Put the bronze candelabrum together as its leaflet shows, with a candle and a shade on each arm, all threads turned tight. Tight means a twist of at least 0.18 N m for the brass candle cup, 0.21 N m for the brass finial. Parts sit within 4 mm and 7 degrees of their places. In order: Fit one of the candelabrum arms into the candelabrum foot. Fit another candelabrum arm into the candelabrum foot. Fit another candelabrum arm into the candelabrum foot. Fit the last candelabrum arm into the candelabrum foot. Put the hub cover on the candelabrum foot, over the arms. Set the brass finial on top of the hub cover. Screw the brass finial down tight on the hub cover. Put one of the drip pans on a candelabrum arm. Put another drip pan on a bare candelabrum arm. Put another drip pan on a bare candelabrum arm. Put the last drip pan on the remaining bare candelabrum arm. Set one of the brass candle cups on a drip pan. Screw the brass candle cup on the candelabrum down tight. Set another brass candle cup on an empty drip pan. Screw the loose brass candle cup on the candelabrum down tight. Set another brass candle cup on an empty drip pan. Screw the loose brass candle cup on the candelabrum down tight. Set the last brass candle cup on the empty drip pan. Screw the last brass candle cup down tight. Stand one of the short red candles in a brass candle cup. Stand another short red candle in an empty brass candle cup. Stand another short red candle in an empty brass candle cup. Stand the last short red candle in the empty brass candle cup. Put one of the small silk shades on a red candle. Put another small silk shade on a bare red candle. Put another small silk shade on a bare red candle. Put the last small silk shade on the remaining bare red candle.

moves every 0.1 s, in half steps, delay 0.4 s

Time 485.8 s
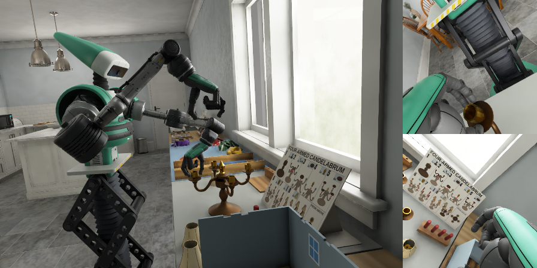C509 R503520449500600500598500522040t515509617i515585618m506543574r490540566l478539559e424524407 L486586519500600500594500535036t515479625i524428626m506428625r490460565l478461558e463535593

L497500499499402498500
L498498501499402498500
L497498502498402501500
L497498499498402501500
L496500498498402501500
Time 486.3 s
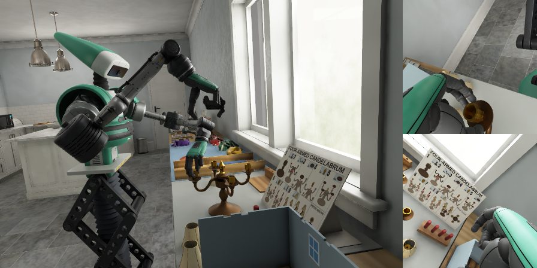C509 R503520449500600500598500522040t515509617i515585618m506543574r490540566l478539559e424524407 L486586519500600501533499595036t515479625i524428626m506428625r490460566l478461559e456537615

L498500497500402500500
L499500498502402499500
L502500499502402499500t500496500i500504500m501502501
L502500499502406499500t500494500i500506500m501504501
L500500500502416499500i500506500m500505500e513530436
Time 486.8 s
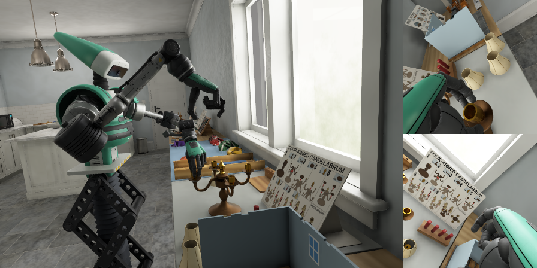C509 R503520449500600500598500522040t515509617i515585618m506543574r490540566l478539559e424524407 L486586519499600500448500586036t515479625i524428626m506428625r490460566l478461559e451540622

L500500500502440499500t500495500i500505500m500506500
L500500500503468501500t500497499i500502499m500502499
L499500503503492501500t501491497i499504498m500504498r500500498l501500498
L499500503501514502500t502489497i499505499r500500497
L499500503500548500500i499505499m500505498r500500497l501500497
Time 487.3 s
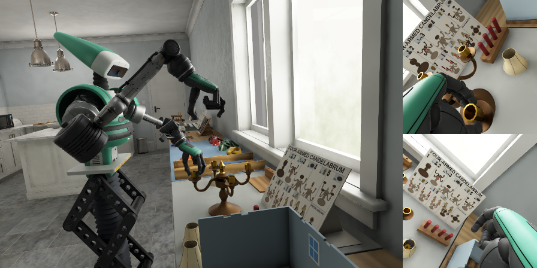C509 R503520449500600500598500522040t515509617i515585618m506543574r490540566l478539559e424524407 L486586519500600499403501523026t515473625i524433626m506432626r490460566l478461559e453548609

L501500502500580500500t501489497i499506498r500500497
L501500502500596500500t500488497i499507498m500505498r500500497l500500498e491458563
L501500502498598501500t500486496i499508498m499506498r500500497l500500498
L500500500498598501500i499509498r500500497l500499498
L500498500498600501500m500506498r500500497l500499498
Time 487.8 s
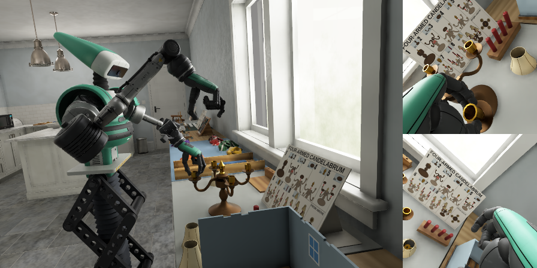C509 R503520449500600500598500522040t515509617i515585618m506543574r490540566l478539559e424524407 L486586519500600500407500536022t516471624i524434625m506434625r490460563l479461557e451546615

L503498501498600501500t499486496l500499498
L503498501497598499500i499508498r500499498l500499498
L502500499497598499500
L502500499498598501500
L502498499500600500500r499499499l500499499
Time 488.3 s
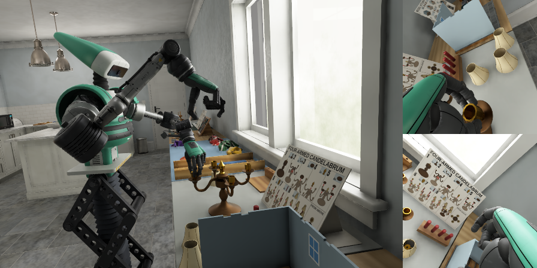C509 R503520449500600500598500522040t515509617i515585618m506543574r490540566l478539559e424524407 L486586519500600501468499595021t516471624i524434625m506434625r491460558l479460553e453536621

L502500499500600500500
L502500499500600500500
L499500498501598502500t499487496r500498499
L499500498502594499500e524476410
L499498498502584499500t499490497i499506498m500504498r500499500
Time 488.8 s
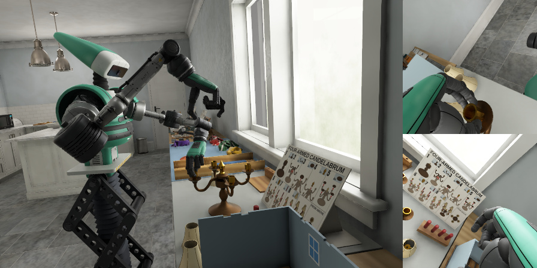C509 R503520449500600500598500522040t515509617i515585618m506543574r490540566l478539559e424524407 L486586519501600500553500585021t516471624i524434625m506434625r490459556l478458551e460536607

L500498500502558499500t500496499i500502499m500501499r500501500
L500498500503532501500t500501500i500499500m500499500
Li500498500m500498500r500501500
L500500500500504500500t500501500i500498500m500498500
Lt500502500i500498500m500497500
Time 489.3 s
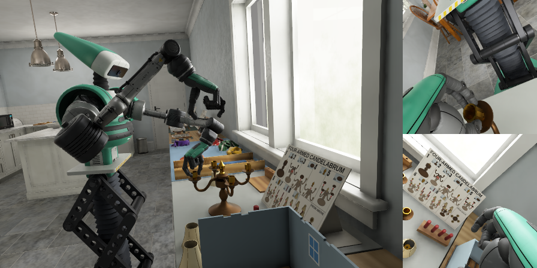C509 R503520449500600500598500522040t515509617i515585618m506543574r490540566l478539559e424524407 L486586519500600499598500521022t516471624i524435625m506435624r490457556l478458551e465532587

Lt499505500i500496500m500496500r500501502l500501501
Lr500501504
Lt499504500r499499505l501502505
L498498501502494499500i499499500m500499501r500501506l501501503
L498498501502480499500r500501504l501501505
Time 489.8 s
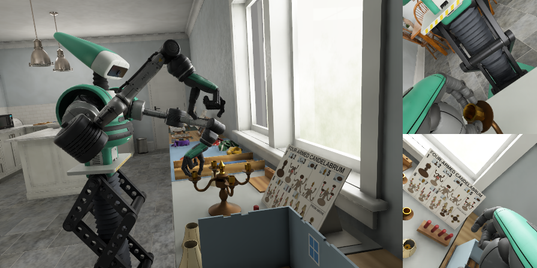C509 R503520449500600500598500522040t515509617i515585618m506543574r490540566l478539559e424524407 L486586519500600499599500512028t516474624i524431625m506431624r490458556l478458551e465532585

L498500501500444500500r500501503l500501504
L498500501500410500500r500500502l500501504e486518584
L499500503500390500500r500500502l500500502
L499498503498386501500
L499498503498384501500e464506602
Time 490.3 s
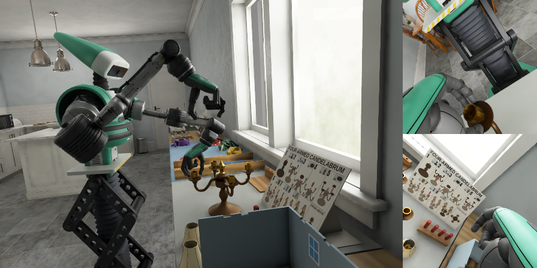C509 R503520449500600500598500522040t515509617i515585618m506543574r490540566l478539559e424524407 L486586519500600500597500522035t515478624i523428625m506428625r490460564l479460557e464533590

L498498501500386500500
L497498499499390498500
L496498498497394499500e466512554
L496498498497394499500e458556527
L497500499500390500500e457580500
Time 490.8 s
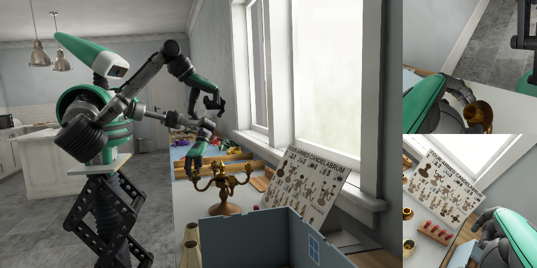C509 R503520449500600500598500522040t515509617i515585618m506543574r490540566l478539559e424524407 L486586519500600501536499593035t515478624i523428625m506428625r490460566l478461559e457536615

L498500501500386500500
L499498498501384497500t500499500i500501500m500502500
L501500497501394497500t500496500i500504500m500505500
L501498497502408499500m500505500
L500498500503434501500t500497500i500504500m500505500
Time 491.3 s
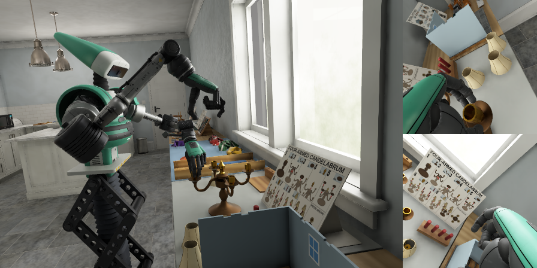C509 R503520449500600500598500522040t515509617i515585618m506543574r490540566l478539559e424524407 L486586519499600500443499582035t515478624i523428625m506428625r490460566l478461559e447547620

L500500500503462501500t500497500i500504500m500504500
L498502501502490499500t500497500i500504500m500501499
L498500501502510499500t500497500
L498500501500546500500i500501500m500504499
L498502501501586502500t500491498i499505498m500508498r500499498l501500498e498464566
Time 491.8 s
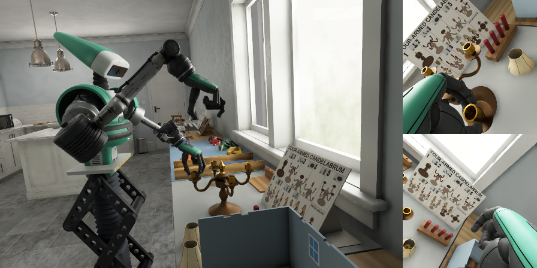C509 R503520449500600500598500522040t515509617i515585618m506543574r490540566l478539559e424524407 L486586519500600499402500518027t515475624i523433625m506433626r490460566l478461559e448556607

L499502503500608500500t501485496i499508498m500510497r500500497
L499500503498614501500i499508498r500500497l501500497
L501498502498614501500r500500497
L500500500498612501500t500488496r500500497l500500498
L500500500498610501500i499507498m500507498r500500497l500500498
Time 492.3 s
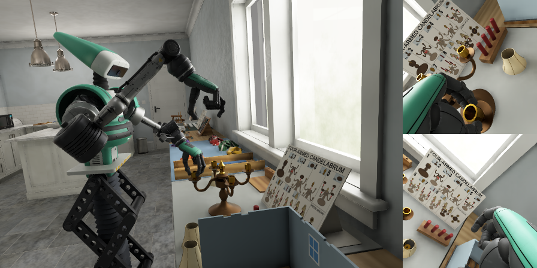C509 R503520449500600500598500522040t515509617i515585618m506543574r490540566l478539559e424524407 L486586519500600501416499554022t516472624i523434625m506435625r490459565l479461558e447550617

L500500500498608501500t499488497r500500497l500500498
L500498500498610501500i499506498r500499497l500499498
L502500499498612501500l500499498
L502500499498614501500r500499498l500499498
L502500499500616500500m500506498l500499498
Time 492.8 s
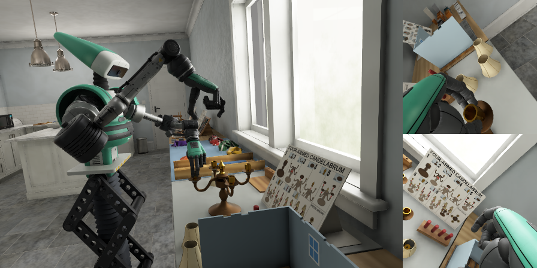C509 R503520449500600500598500522040t515509617i515585618m506543574r490540566l478539559e424524407 L486586519500600501500499600021t516472624i524435625m506436625r490460560l479461555e453542617

L500500500500608500500
L500500500500596500500t499490497i499505499m500505498r500499499
L500500500500570500500t499495498i500502499m500503499e514472438
L500500500501542497500t499500500i500500499m500500501r500500501l500500501
L500500500501518497500t500501500i500499500m500499500r500501501
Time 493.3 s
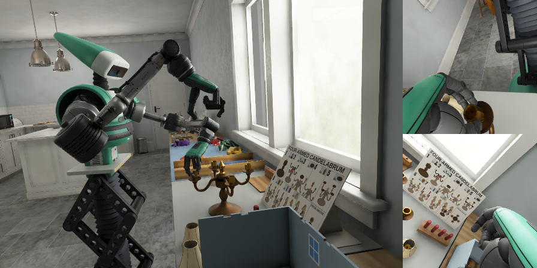C509 R503520449500600500598500522040t515509617i515585618m506543574r490540566l478539559e424524407 L486586519500600500584500554021t516472624i524435625m506436625r490459557l478459551e462538594

L500500500502506499500t500501500i500498500m500498499
Lt500502500i500498500m500497499
Lt500503500i500497500m500496500
Lt499504500i500496500m500494500r500500502l500500502
Lr499499504l501503503
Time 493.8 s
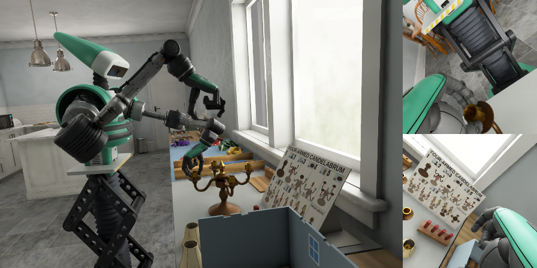C509 R503520449500600500598500522040t515509617i515585618m506543574r490540566l478539559e424524407 L486586519500600500599500512025t516474624i524434625m506435625r491459557l478459552e464535585

L501498502500496500500r499500504l501502504
L501498502500490500500i500499500l500500502e502496511
L501500502500464500500i500499501r500500502l500500502e499502534
L501500502499432498500r500500502
L499500503500410500500r500500502l500500502
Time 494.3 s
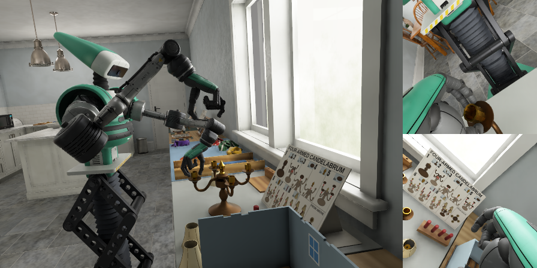C509 R503520449500600500598500522040t515509617i515585618m506543574r490540566l478539559e424524407 L486586519500600500599500512034t516478624i524429625m506428625r490459560l478461555e464534585

L499500503500402500500r500500502l501500502
L498500501498402501500r500500502e471516591
L498498501497402499500l501500501
L498498501500402500500r500501501l500500501
L497498499500402500500
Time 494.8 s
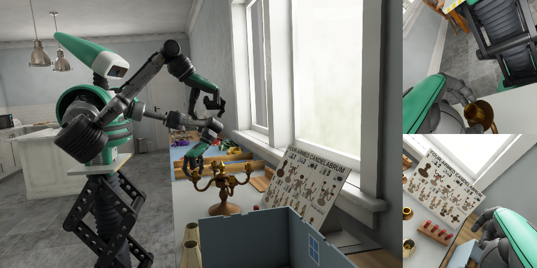C509 R503520449500600500598500522040t515509617i515585618m506543574r490540566l478539559e424524407 L486586519500600501581500559036t516478624i524428626m506427625r490459564l478461558e461538601

L497500499500402500500
L497500499498402501500
L497500499498402501500
L497500499500402500500
L497500499502402499500
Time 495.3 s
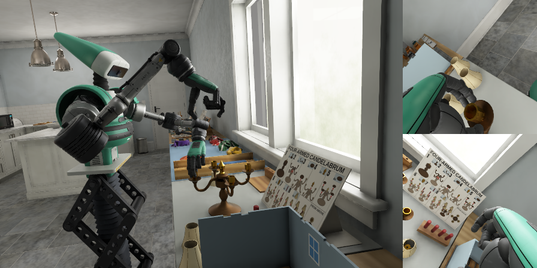C509 R503520449500600500598500522040t515509617i515585618m506543574r490540566l478539559e424524407 L486586519500600501506499600036t516478624i524428626m506427625r490460566l478461560e453539619

L499500498502402499500i500502500
L502500499502404499500t499496501i500506500m500504501
L502500499502410499500i500506500
L500500500502430499500t500495500i500506500m500505500
L500500500502458499500t500495500m500506500
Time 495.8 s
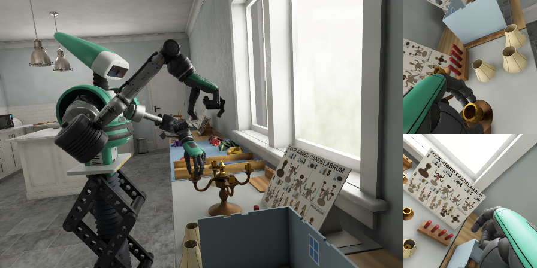C509 R503520449500600500598500522040t515509617i515585618m506543574r490540566l478539559e424524407 L486586519500600500427500568036t516478624i524428626m506427625r490460566l478461560e450545619

Lt500496499i499503499m500502499
L498500501501504502500t501491497i499505498m500502498r500500498l501500498
L499500503501534502500t501489497m500502498r500500497e500480529
L501500502501568502500t501491498m500503499r500500497l501500497
L501500502500590500500t501489497i499507498m500504499r500500497
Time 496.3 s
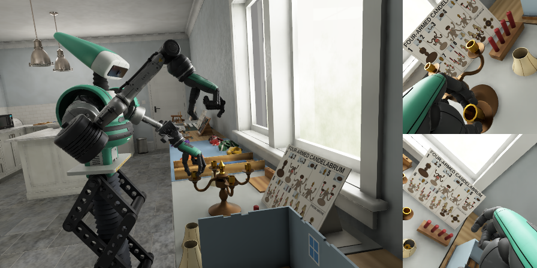C509 R503520449500600500598500522040t515509617i515585618m506543574r490540566l478539559e424524407 L486586519501600499401501516024t515474625i524435626m506434626r490460566l478461560e451552608

L501500502500598500500t500487497i499508498m500505499r500500497l501500497
L501500502497600499500t500485496r500500497
L501498502498600501500i499509498m500506498r500500497l500500498
L503498501498598501500t500485496i498510498m500507498r500499497l500500498
L503500501498598501500t500486496l500499498
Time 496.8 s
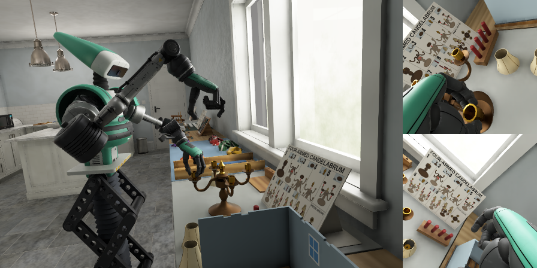C509 R503520449500600500598500522040t515509617i515585618m506543574r490540566l478539559e424524407 L486586519500600501420499561022t516471624i524435625m506434624r490460562l479461556e450545619

L503500501497598499500
L503500501498600501500t499488497i499507498m500504499r500499498l500499499
L503500501498600501500t499490497l500499499
L503500498498600501500t499491498i499506498m500503499r500499499
L503500498500600500500t499492498r499498499l500499499
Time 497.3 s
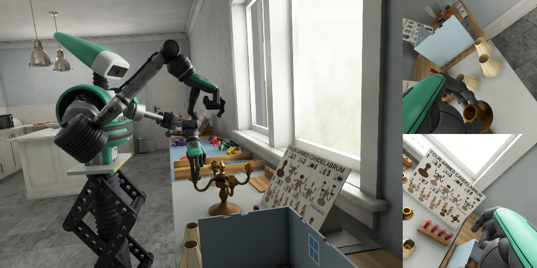C509 R503520449500600500598500522040t515509617i515585618m506543574r490540566l478539559e424524407 L486586519500600501496499600021t516471624i524435626m506435625r490459558l479460553e454538619

L502500499500600500500t498492498m500503499e533480409
L502500499500596500500
L502500499500590500500
L502500499500570500500t499496499i500503499m500502499
L502498499500542500500t501500500i500499500m500501500
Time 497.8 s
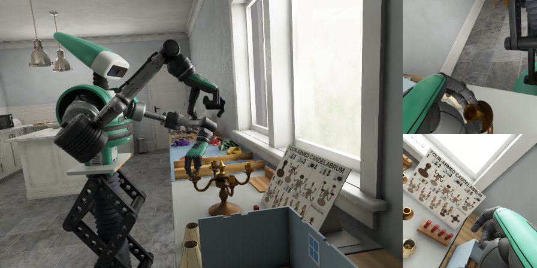C509 R503520449500600500598500522040t515509617i515585618m506543574r490540566l478539559e424524407 L486586519500600500574500567022t516471624i524435626m506434625r490457556l478459551e462537599

L500500500502520499500t500501500m500499500
L500500500t500502500i500499500m500498500
Lt500503500i500498500m500498500
Lt500504500i500497500m500497500
Lt499505500i499495500m500495500r500501502l500501501
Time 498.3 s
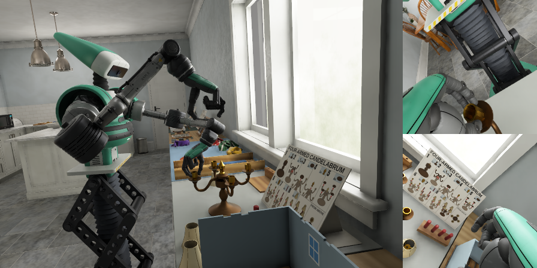C509 R503520449500600500598500522040t515509617i515585618m506543574r490540566l478539559e424524407 L486586519500600499599500514024t516472624i524433626m506433625r490457556l478458551e464533586

Lm500497500r500502506l501502505
Li500498500r500501504l500501504
L499498498500496500500r501503504l500501503
L497498499500488500500r501502504l501502503
L498500501498458501500l501501503e496506541
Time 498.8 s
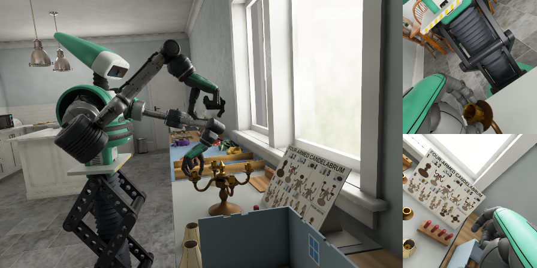C509 R503520449500600500598500522040t515509617i515585618m506543574r490540566l478539559e424524407 L486586519500600500599500512034t516477624i524428626m506428625r490458557l478459552e464533585

L498502501500420500500r500500502
L499500503500394500500r499499501l500500502
L499500503498386501500r499499501
L499498503498386501500r500499501l500500501e464512602
L498498501498386501500r500500501
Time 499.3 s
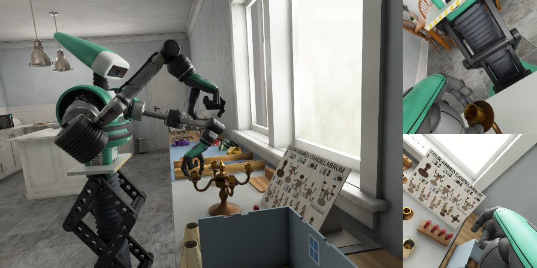C509 R503520449500600500598500522040t515509617i515585618m506543574r490540566l478539559e424524407 L486586519500600500595500532036t515478624i524427626m506428625r491461564l479461558e463535593

L498498501500388500500r500500501
L496500501498394501500
L494500499497398499500e461538535
L496500498499396498500e460560512
L500500500500390500500
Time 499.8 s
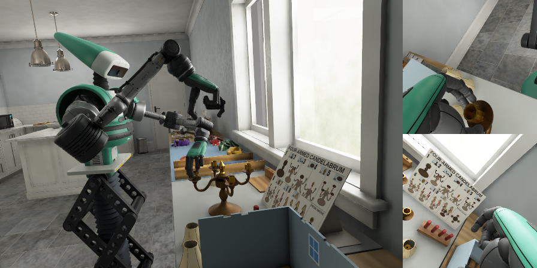C509 R503520449500600500598500522040t515509617i515585618m506543574r490540566l478539559e424524407 L486586519500600501524499597036t515479624i524427626m506428625r490460566l478461559e455538617

L500496500500388500500
L499498498502392499500t500495500i500506500m500505500
L501498497502402499500
L501500497502422499500i500507500m500505500
L500500500502452499500t500496500m500505500
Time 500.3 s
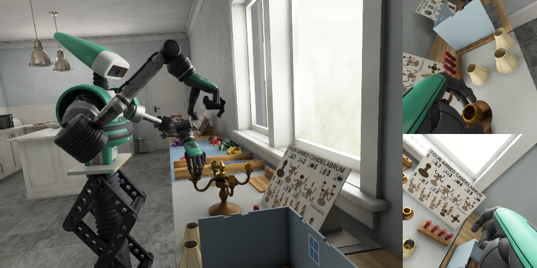C509 R503520449500600500598500522040t515509617i515585618m506543574r490540566l478539559e424524407 L486587519499600500435500576036t515479624i524427626m506428625r490460566l478461559e447548619

L498500501502480499500t499500500m500501500
L499502503503500501500t500495499i499504499m500503499r500500499
L499502503503530501500t501488497i499507498m500506498r500500497l501499498
L499502503501570502500t501486496i499508497m500507497l501499497e500468555
L499500503500600500500r500500497
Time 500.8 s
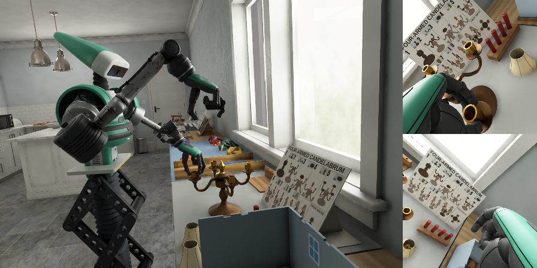C509 R503520449500600500598500522040t515509617i515585618m506543574r490540566l478539559e424524407 L486586519500600499402500519024t515473624i524435626m506433626r490460566l478461559e448555608

L499500503500612500500t500487497i499508498m500507498r500500497l501500498
L501500502498614501500t500486496m499508497r500500497l501500498
L503500501498612501500i498509498r500500497l500500498
L503498501497608499500
L504500499497608499500t499487497i498507498m500506498r500499497l500500498
